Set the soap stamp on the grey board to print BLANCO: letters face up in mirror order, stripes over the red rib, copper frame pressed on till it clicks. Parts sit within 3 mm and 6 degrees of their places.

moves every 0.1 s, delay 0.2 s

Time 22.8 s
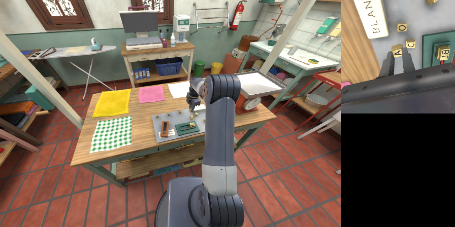C547 R535654397500600501537501407019e537553323

R486499451499507501500
R486500453499506500500
R488502458500504500500
R495508472500503500500
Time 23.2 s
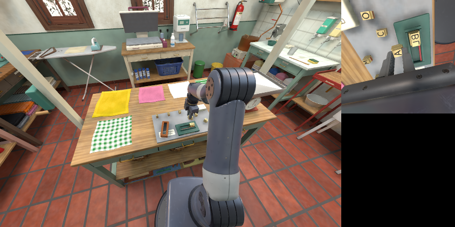C547 R529653376499600500528501404019e535542310

R500512486
R502509496
hold
R501499499
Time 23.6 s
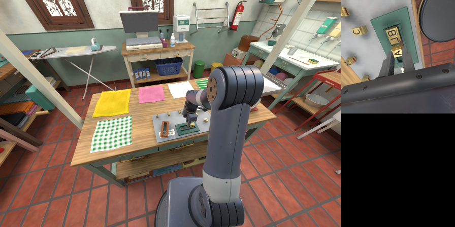C547 R528657369500600500525500403019e534540307

hold
R501500499
R502502500
R504504500500499500500
R503505500
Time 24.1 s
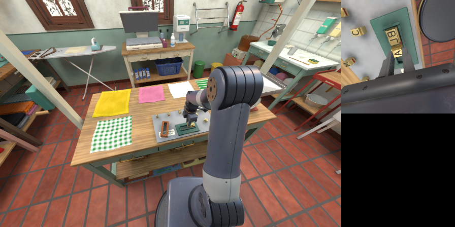C547 R528658369500600500525500403019e534540308

R501504500
R500503500
R500503500
R501503500
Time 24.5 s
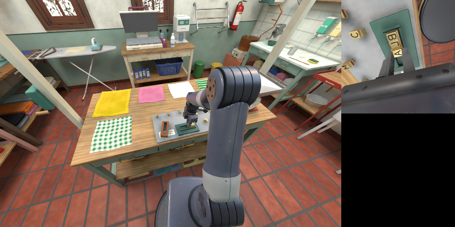C547 R529660369500600500526500403019e535541309

R501503500
R501503499
R500503499
hold
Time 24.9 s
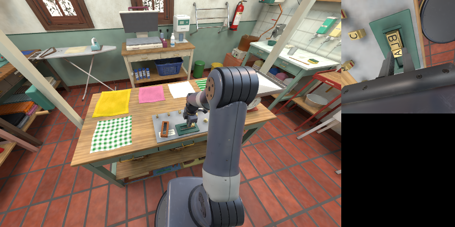C547 R529662369500600500526500404019e535542310

hold
hold
R501500499500500500510
hold
hold
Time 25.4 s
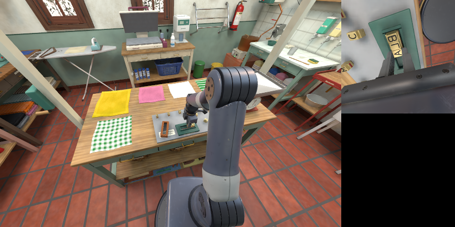C547 R529662369500600500526500404022e534542311

hold
R502495500500500500506
R505488501500499500500
R515487505500494500500
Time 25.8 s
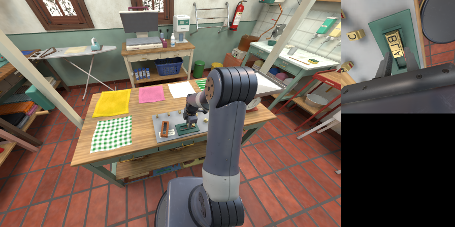C547 R529662369500600500526500404035e535542311

R531493511500488500500
R542498516500483500500
R548500519500478500500
R548500518500476500500
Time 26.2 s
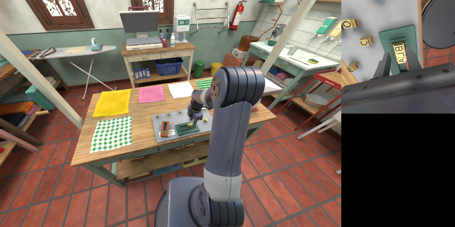C547 R540659374499600500542500409035e540543312

R545499517500478500500
R536499514501484499500
R526501509500491499500
R516501505500495499500
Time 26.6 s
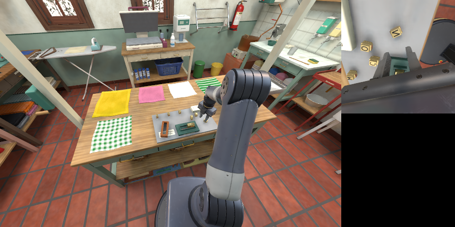C547 R559659382499600500567501426035e549547316

R506501502
hold
hold
R500499499
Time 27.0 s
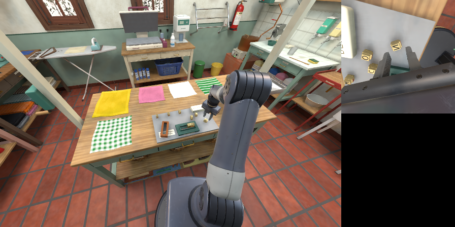C547 R563659384500600500571500429035e551549318

R500503500500499500500
R499510501500496500500
R499514501500495500500
R500515501
R500511500500500500493
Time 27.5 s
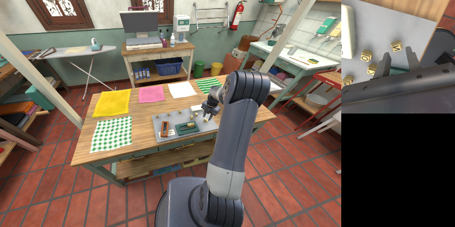C547 R563662384500600500573500432035e551551320

R500506499
hold
hold
R500499499501500500484
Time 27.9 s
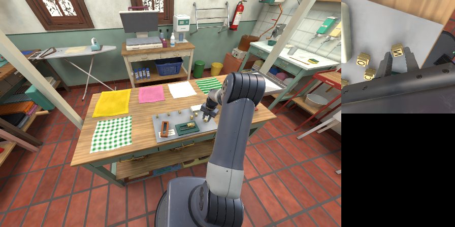C547 R563666384500600499574500433028e551552322

hold
hold
hold
hold
